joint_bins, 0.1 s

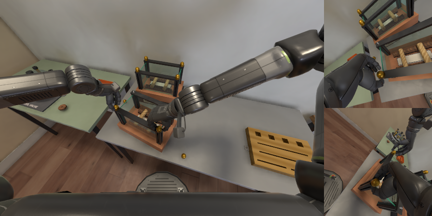R joints 117 25 -126 129 66 -25 45, 305 13 217, -1 -1 -100, 29 96 -1, 31, tips 15 23 124, 21 70 125, 4 70 126, -13 70 121, -28 72 109. L joints 102 61 -108 120 68 -64 56, 428 234 220, -17 3 -99, -97 15 17, 31, tips 15 -24 124, 21 -70 126, 4 -69 125, -12 -70 122, -28 -72 110. Torso joints 369. Base. Head 0 51. Camera 69 1 655, 62 0 -78, 0 -100 0

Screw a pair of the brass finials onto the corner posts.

138 120 117 124 158 145 95 83 128 128 128 128 128 128 128 128 128 128 128 128 128 128 128 128 127 128 130 123 124 141 80 128 128 128 128 128 128 128 128 128 128 128 128 128 128 128 127 128 128 128 128 128
